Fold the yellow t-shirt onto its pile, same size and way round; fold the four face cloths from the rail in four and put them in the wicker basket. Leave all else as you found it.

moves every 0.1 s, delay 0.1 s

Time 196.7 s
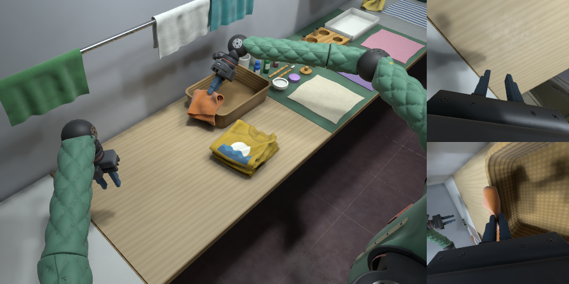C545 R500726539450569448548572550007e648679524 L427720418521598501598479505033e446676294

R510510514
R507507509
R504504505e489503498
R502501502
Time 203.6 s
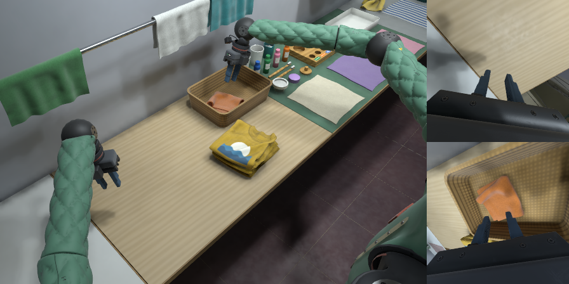C545 R520724560476594475566534567035e651663525 L427720418521598501598479505033e446675294

hold
R500498499
hold
hold
R502497498502499500500 L502497500500501502500
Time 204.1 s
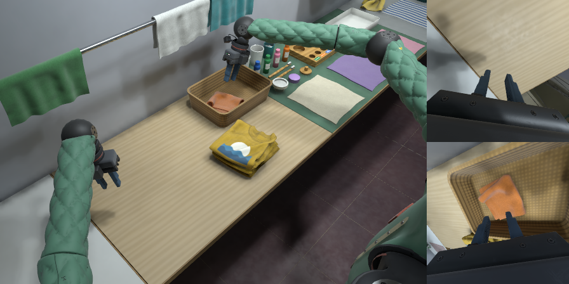C545 R519723559476594475566534567035e651662525 L427720418521598501598479505033e446675294

R503496497503498500500 L504496501500502504500
R504493495505496499500 L507495504502504507500
R505492493507494499500e494492499 L510494506503505510503
R505489491509492499500 L511492508503507513500
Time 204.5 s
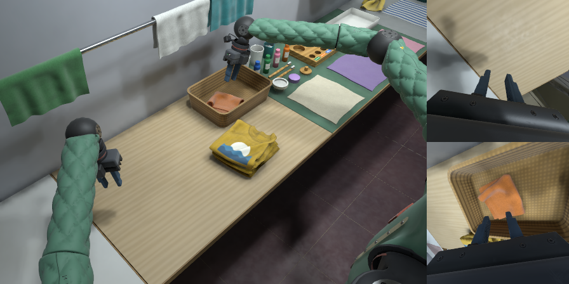C545 R520722558477595478564531570035e652661525 L429720419516599502599484502033e446675294

R505488491510491499500 L512490509503508515500
R505488491510491498500 L513490511504508516500
R505488491510491498500 L513491511504508516500
R505488491510490498500 L513491511504508516500
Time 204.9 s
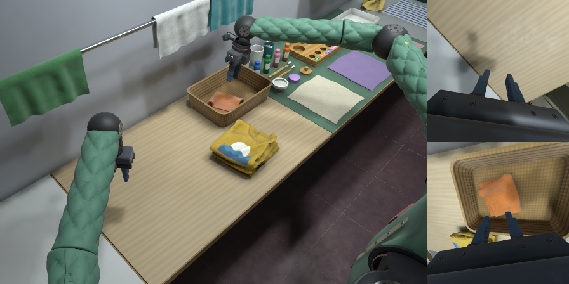C545 R522718555481597489555520581035e655655525 L433717423496600506600505492036e446673294

R505488491510490499500 L512490511504508515500
R505488492511491499500 L511490512504509516500
R505489492511491498500 L511490512504509516500
R504489493510491498500 L511490512504508516500
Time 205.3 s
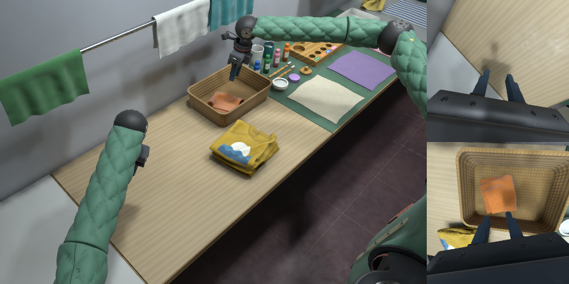C545 R523714551483599501544506590035e658651525 L438713428475596513594527481036e445671295

R503489493510491498500 L511490512503508515500e499495511
R502489493510491499500e494493499 L511490513503508515500
R502489494510491499500e494492499 L511490514504508516500
R502489494511490499500e495492499 L511489515504508516500
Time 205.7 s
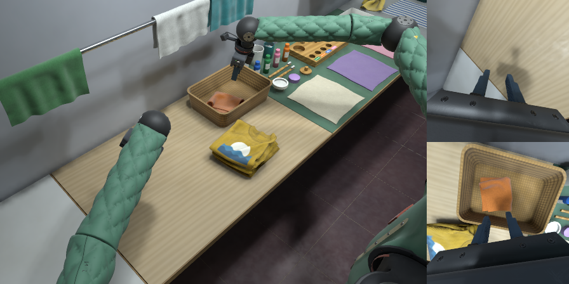C545 R524710549485598514532492594035e659648524 L442710434456587521583548472036e445668297

R502490494511490498500 L510490514504508516500
R501489496511491499500 L510489515504508515500
R500490496511491500500 L510490515505507514500
R500490496512490502500 L510490515506505511500
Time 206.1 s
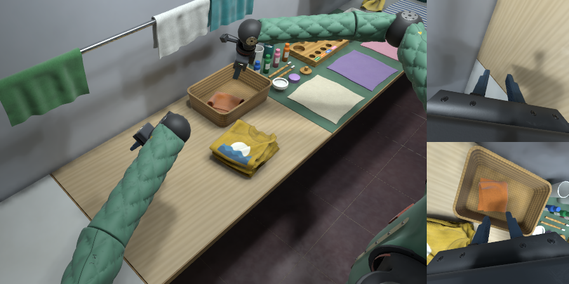C545 R525706547484595527518476595035e661644524 L446706440441574532566567466036e445667301

R499489497514489503503 L510490516507504510500
R499490497514490504500 L510490516507504509500
R499490497514490505500 L510491516507504509500
R499490497514489505500e507500500 L509491517507503509500
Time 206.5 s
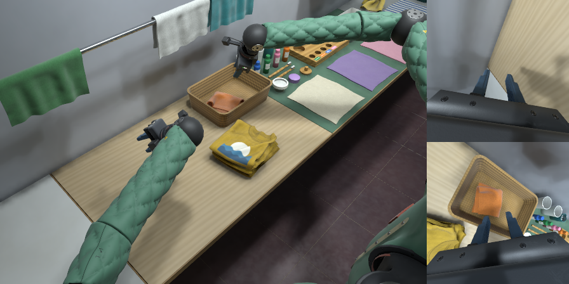C545 R524702546475588541506459591038e665642524 L450702447433561542553579469036e445668304

R498490497514489504500e506500500 L509490517506503509500
R498489496514489504500e504501500 L509490517506504509500
R498490496514489504500e504502500 L509490517507504509500
R498489497514490505500 L509490518508503509500
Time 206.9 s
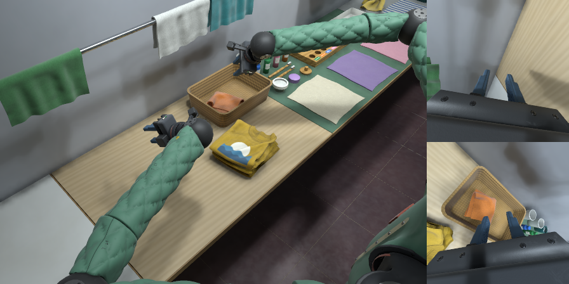C545 R523699545463577552495442581038e670642524 L453699454428548550541588474036e445669310

R498490496514490505500 L509491518507503509503
R498490496514489504500 L508491517507503509500
R498490496514489504500 L508491517507504509500
R498490496514489505500 L509490518507504509500e502505517
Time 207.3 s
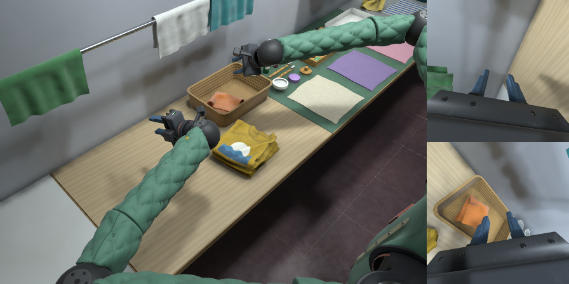C545 R523695544450563560488427567038e675643523 L457696462426534558528594481039e446671315

R498490496514489505500 L508490518507503509500e502503518
R497490496514489504500 L508489518507503509500
R497491496514490504500 L508491517507504509500
R497491495514490505500 L507491517507504509500
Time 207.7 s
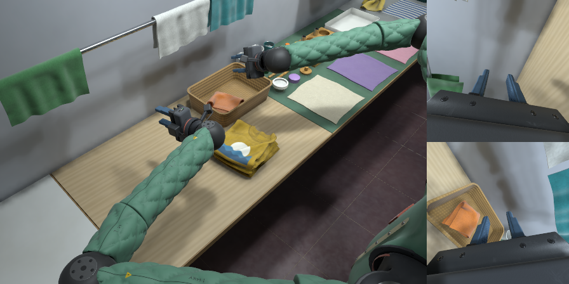C545 R522692543437547562484414549038e681646523 L460692470425518564515598489039e446672322

R497491495514489505500 L507491517507503509500
R498491496514489505500e504510500 L508491517507503509500
R497491496514491505500 L508491517507503509500
R496491496514494508500 L507491517508502509500e505506521
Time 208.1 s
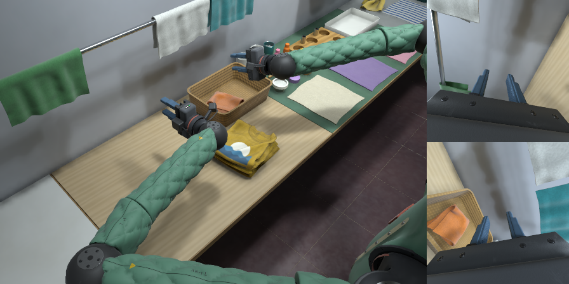C545 R520689542425530559484405528038e686650523 L463689478427502568502600499039e448675328

R495490498514497511500 L506491516509501509500
R495491500514499512500 L505491517509501509500
R493490502514500513500 L504492518509500509500
R492490502514500513500 L503491518509500509500
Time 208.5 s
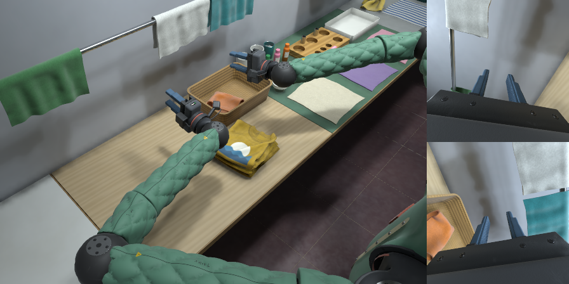C545 R518686541419508558496400508038e686657524 L465686486429485569489599510039e449677335

R491491502514499513500 L504492518509500509500
R490491503514499513500e481523502 L503492518509500509500e509507526
R489491504514500513500 L502492519509500509500
R488491505514500513500 L502491519509500509500
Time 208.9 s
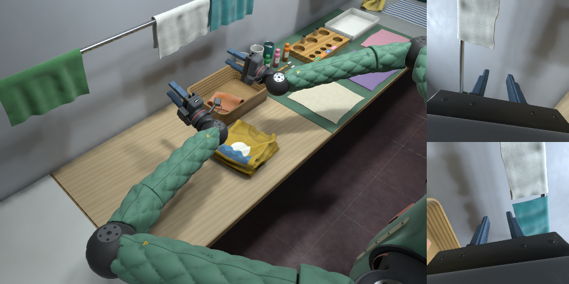C545 R515683543419483557513402489038e683667525 L467683494432468566477595522039e452680344

R487491506514500513500 L501493519509500509500
R486491505513499513500 L501492519509500509500
R487492505513500512500e470516501 L501492519508500508500
R489493505512500511500 L501492517507500508500e512503526
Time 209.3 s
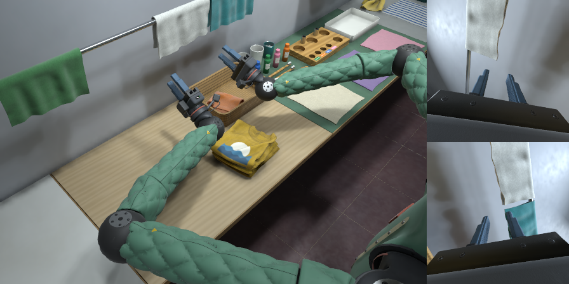C545 R509680546425458551531409471038e674675525 L467680503438451561465587534039e456683354

R490493504511500510500 L501493514507500507500e512502525
R493494502508500507500 L500493509505500505500
R496498500505500504500 L501497505503501503500
R499497499502500502500 L500497501
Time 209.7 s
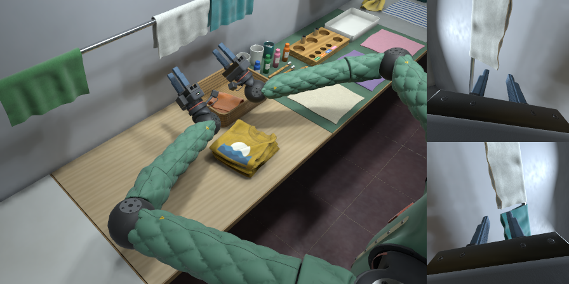C545 R505678548431441543542420458038e666678525 L467679510443440556456580542039e459683362

hold
hold
R500498499
hold
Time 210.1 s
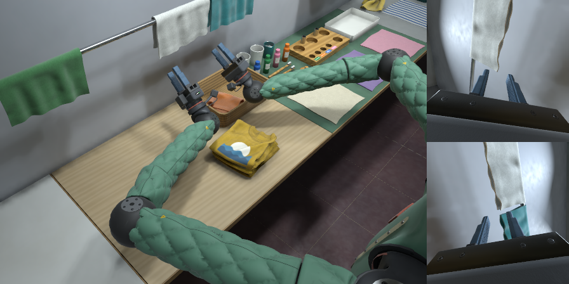C545 R505678548432439542544421457038e665679525 L467678511444439555456579543039e460683362

hold
L499498498
R499498498
L499498497
L500499498
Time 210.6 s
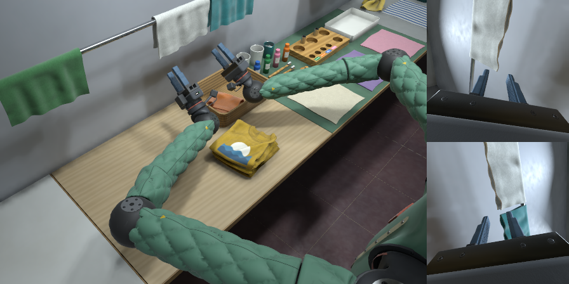C545 R504678549432439542544421457038e665679525 L467678511444439556456579543039e460683362

hold
hold
R499496499 L499497499
R498495500 L498496500
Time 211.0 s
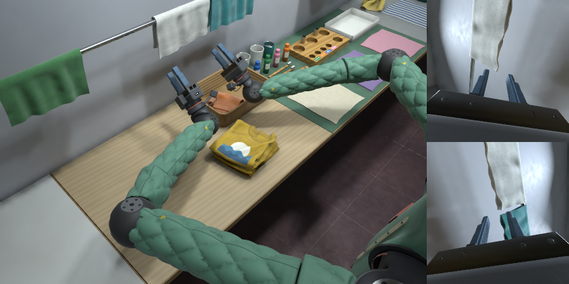C545 R504678549432439542544421457038e665679525 L467678511444439556456579543039e460683362

R495492501 L496493502
R493490502 L494491504
R491487503 L492489506
R490487504 L491489506
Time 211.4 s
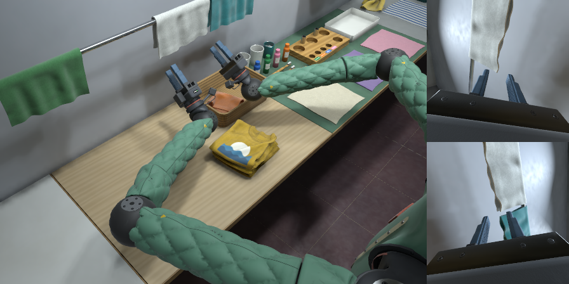C545 R502676550432439542544421457038e663678525 L465676512444439556456579543039e460682363

R490486505 L491488507
R490486505 L491488507e506498513
R490485505 L492488507e506497513
R490485504 L491488506500499500500e506498512
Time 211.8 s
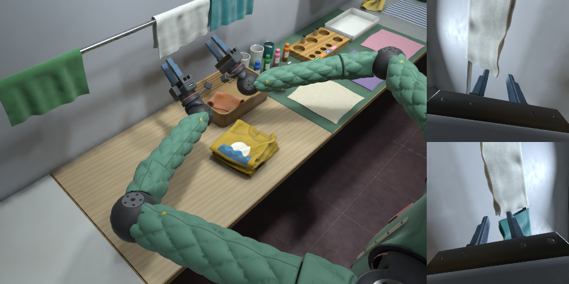C545 R498671552432439542544421457038e660677525 L461672516444438555456579543039e461680364

R491486503 L491489505e506500512
R492488503 L493490504e505500509
R494492502 L495493503e505501509
R497494500 L497495501
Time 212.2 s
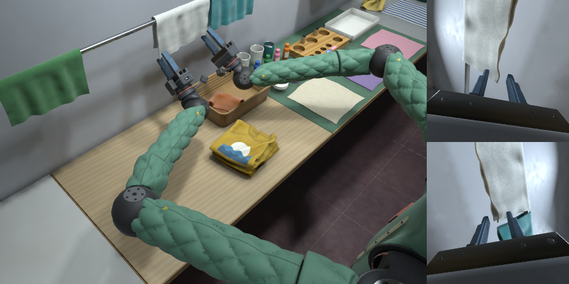C545 R494666555432439542544421457038e656675525 L458669519443438555455579542039e461678366

L499497500
hold
hold
hold
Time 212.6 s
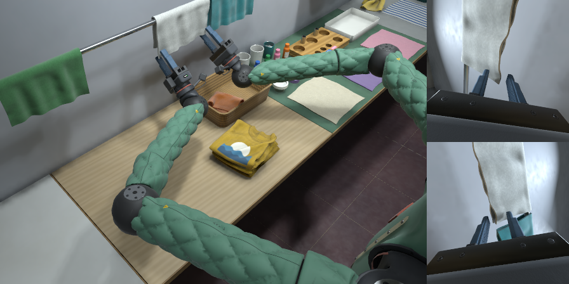C545 R493665555432439542544421457038e656674525 L457668519443439555456579542039e461677367

hold
hold
L500498498501500500500
hold
R500498498
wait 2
R500497498
R500495498
R499493498 L500497499
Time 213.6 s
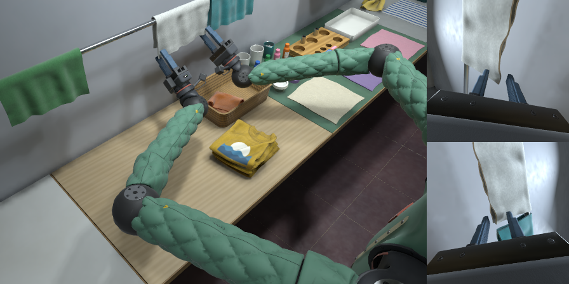C545 R493665555432439542544421457038e656674525 L457668519443438555456579543039e461678367

R499493499 L500497499500501499500
R499494499 L501497498
R499494499 L500497498
hold
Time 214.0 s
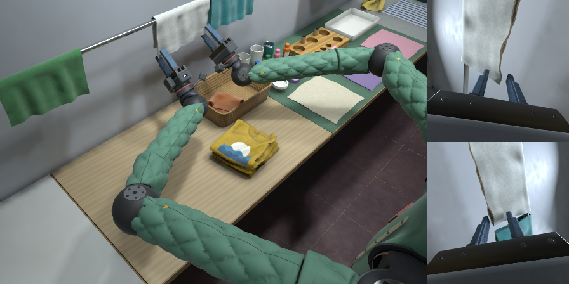C545 R493663555432439542544421457038e655674525 L457667519443439555457579543039e461677367

hold
R500498498500500501490 L501499498500500500487
R500498498500500501490
R500498498501500500490
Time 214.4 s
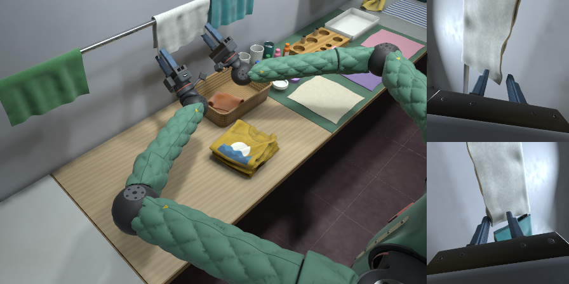C545 R493662555433439542544421457038e655674525 L457667520443439555457579543039e461677367

hold
hold
hold
R500498498500500500497
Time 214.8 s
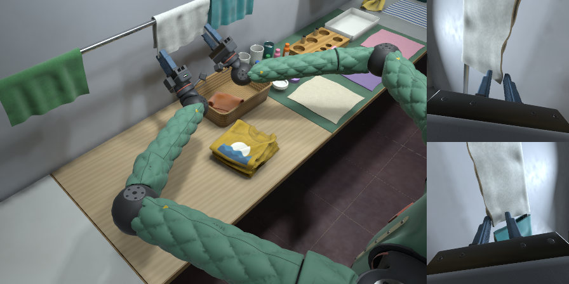C545 R493662555433439541544422456028e655674525 L457667519443439555457579543026e461677367

hold
R500498498500500500490 L500498498500500500490
L500498498500500500490
R501498498500500500497 L500498498500500500490
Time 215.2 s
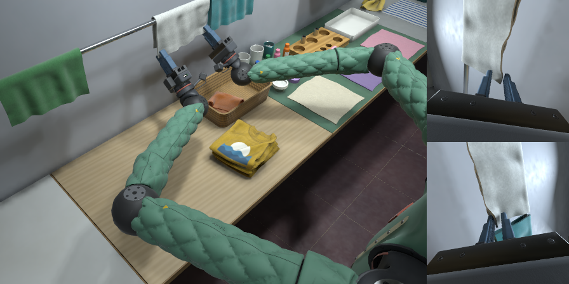C545 R493662555433439542544422456015e655674525 L457667519443439555457579543022e461677367

hold
L500498499500500500493
hold
L500498498500500500509
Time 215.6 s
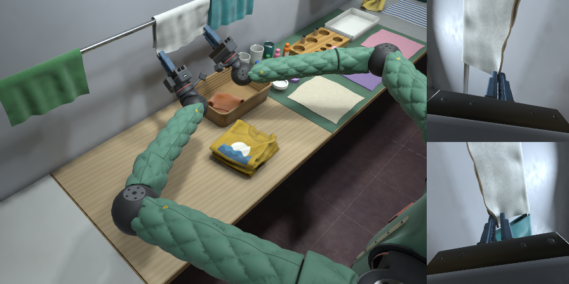C545 R493662555433439542544422457012e655674525 L457667519443439555457579543005e461677367

hold
R500498498500500500503
hold
R500498498500500500494 L501498499500500500493
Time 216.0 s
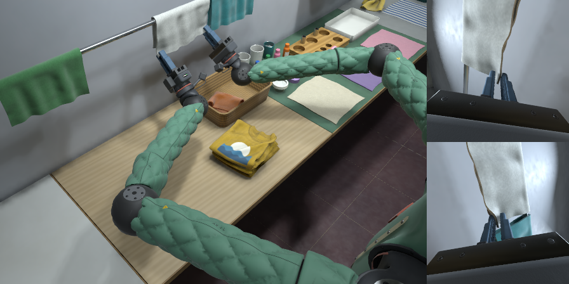C545 R493662555433439542544421457012e655674525 L457667519443439555457579543014e461677366

R500498498500500500493 L501498499500500500493
R500498498500500500493 L500498498500500500486
R500498498500500500495
hold
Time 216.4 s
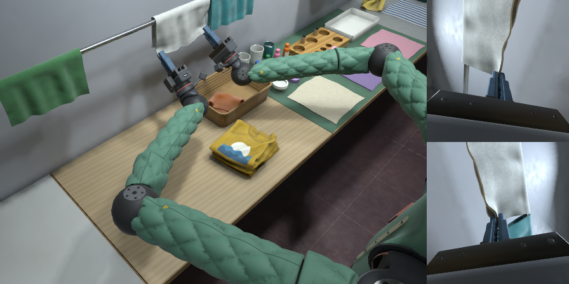C545 R493663555433439542544421457005e655674525 L457667520443439555457579543003e461677366

hold
hold
hold
hold
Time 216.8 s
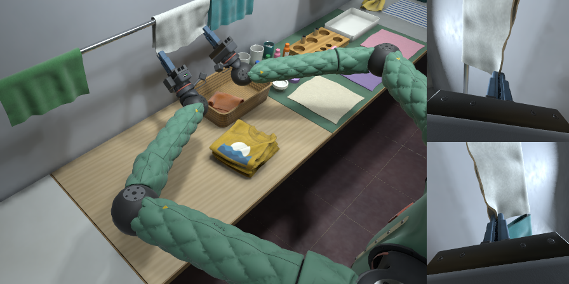C545 R493663555433439542544421457003e655674525 L457667519443439556457579543003e461677366

hold
hold
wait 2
R502498496 L503498496
R506498493500499499500 L506498492
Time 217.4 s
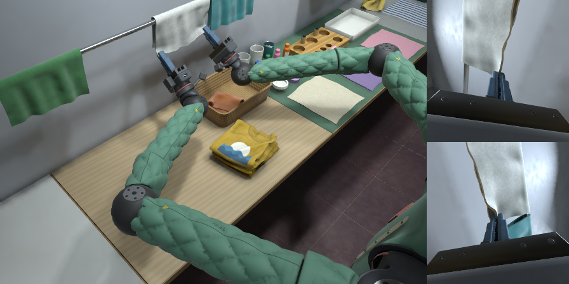C545 R493663555433439542544421457003e655674525 L457667519443439556457579543003e461677366

R511498488499499498500 L511498486499500499500
R516498482499499498500e511498501 L515496481498500498500e497502494
R518497477498499497500e514497501 L519495476498500498500e495499490
R520497474498499496500e517497500 L521494472498500498500e494498489
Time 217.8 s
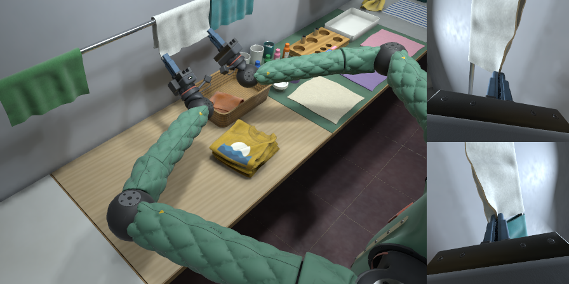C545 R498663550430442542543420459003e660673525 L462666514442441557458581541003e459677363

R520497473498499496500e517498500 L520495471498500497500
R519498472497498495500e518496500 L519495470497500496500
R516497473495498493500e516494499 L515495472495500494500
R514497474493498491500e515493499 L513495473492500492500
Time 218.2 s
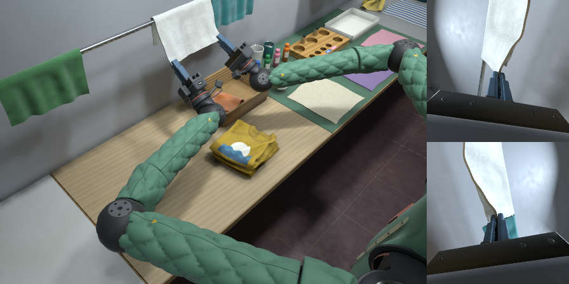C545 R506662539426448543538415463003e670670525 L470665502439447559462585537003e456675355

R512495473492497490500e514488499 L511491472491500491500
R511498473491497490500e513488500 L511495472490500491500
R509495473491497490500 L508491472491500490500
R507495472491497489500 L507492471490500489500
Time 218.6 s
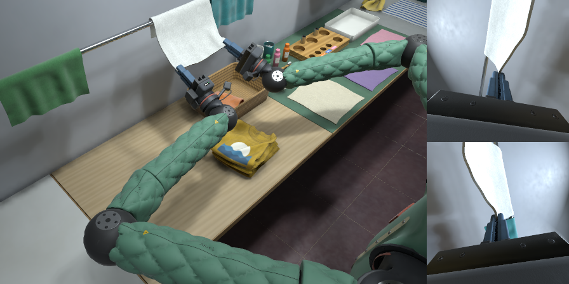C545 R511662529418464545527407475003e679665525 L475663491434463565473593526003e452672346

R506494472491497489500 L505493471490500490500
R505495471490497489500e503478499 L503494470490500490500
R503497471490497489500e500475499 L502496471490500490500
R501498471491498488500 L500497471490499490500
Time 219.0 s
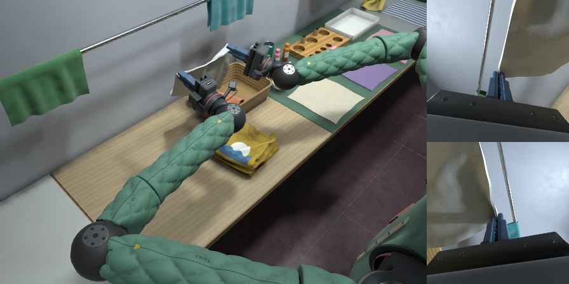C545 R514660518412483545513402489003e683657524 L477661480430483569488599512003e449668336

R499500471491499489500e493486501 L498500470490499490500e495491478
R497501470490500489500e486479500 L497501469490500490500e494490476
R496503467490500489500e480474499 L494502466490500489500e496492469
R494502466491501489500e473473498 L493503465490500490500e497494467
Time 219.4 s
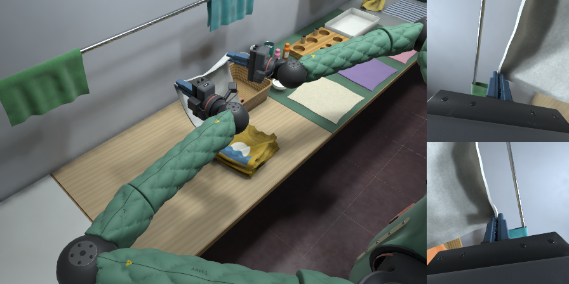C545 R513661506411503545498400502003e681648524 L476661468429503570502600498003e447663325

R492503464490502490500e470477499 L491502464491500490500e496494466
R490502465491502490500 L490502464491500490500
R489502465491502490500 L488503465490500490500
R488503465491501490500 L487502466490500491500
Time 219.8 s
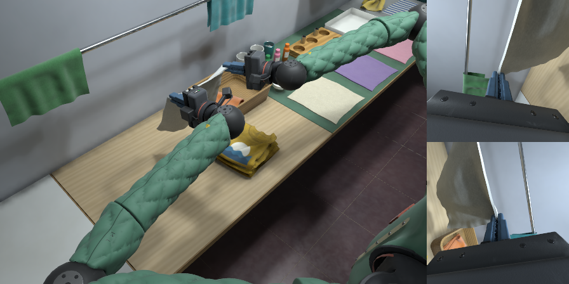C545 R510663492413521545484402515003e672637523 L472663453430522569516598485003e445660310

R486502466491501490500e461479494 L485503467490500491500
R484503468491502490500e460478493 L484503468491500490500
R482504470492502491500e458482492 L482503469492500491500
R481506470493501492500e458488493 L481505470493500493500
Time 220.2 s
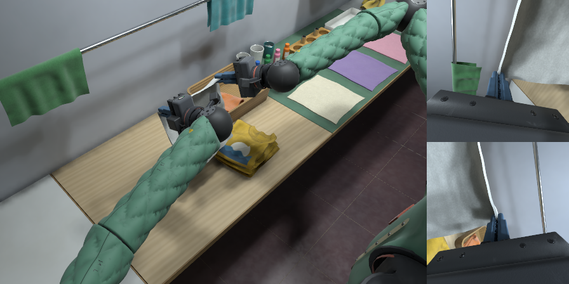C545 R504665479419538544471408527003e657628520 L466665440435539565528592473003e445658295

R481509472494501493500e458493493 L480509472494500494500
R482512473495501494500e459496492 L481512473494500494500
R482516475495501494500 L481516474494500494500
R482517476495501494500 L482517475494500494500
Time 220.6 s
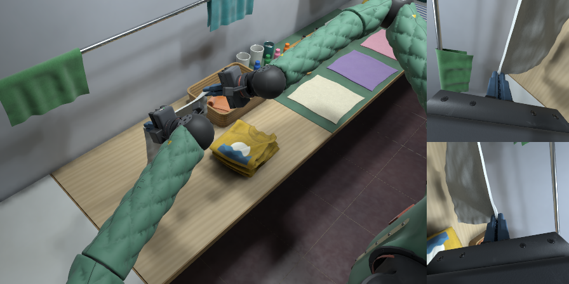C545 R495669467423549541463414535003e641623517 L457670428439550561536586465003e447658280

R482518477495502494500 L482518478494500495500e505503477
R482519478495502494500 L482518479494500495500
R484517481495501495500 L483516482495500495500
R487515485496500496500e472505491 L486516484496500496500
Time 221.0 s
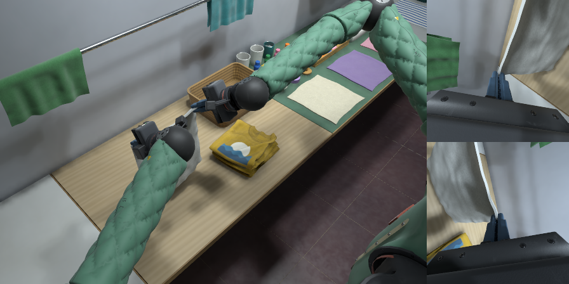C545 R487678458429558540457420541003e626623513 L449678419443560556543580458003e450659268

R491511490497500497500e480504494 L491510489497500498500
R495506493e484505495 L495506493498500498500
R499502497499500499500e491507499
hold
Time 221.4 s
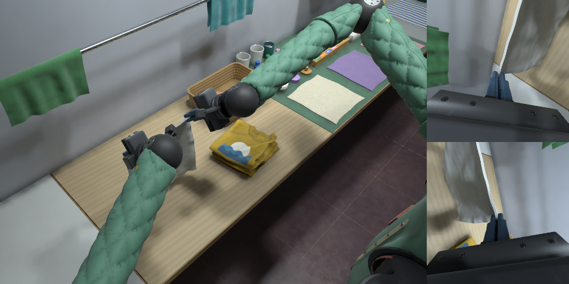C545 R483682454431562538454423544003e618624511 L445682415446564554546577455003e451660262

hold
hold
hold
hold
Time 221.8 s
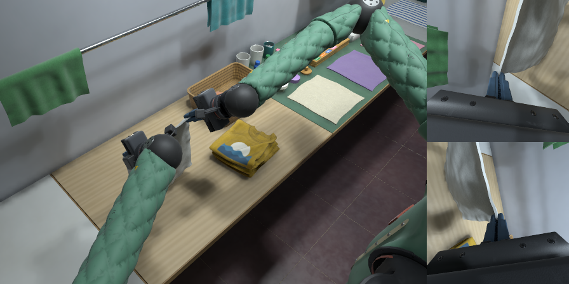C545 R483682454432563537454423544003e618625511 L445682415445564554546577455003e451661262

R502498501
R503498502 L503498501
hold
hold
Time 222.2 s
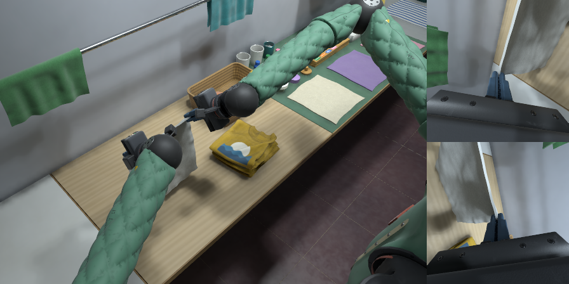C545 R483682454432563537454423544003e618625511 L445682415446564554546577455003e451661262

hold
hold
hold
hold
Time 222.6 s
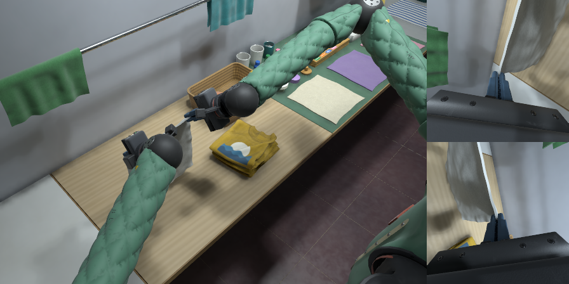C545 R483682454432562537454423544003e618625511 L445682415446564554546577455003e451661262

hold
hold
hold
hold
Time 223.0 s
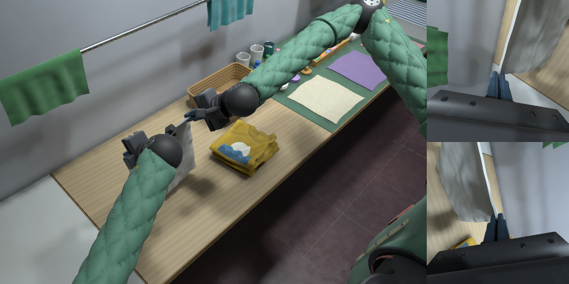C545 R483682454432562537454423544003e618625511 L445682415445564554546577455003e451661262

hold
hold
hold
hold
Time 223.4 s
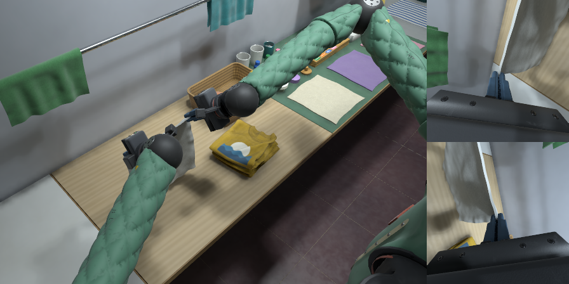C545 R483682454432562537454423544003e618625511 L445682415446564554546577455003e451661262

hold
hold
hold
hold
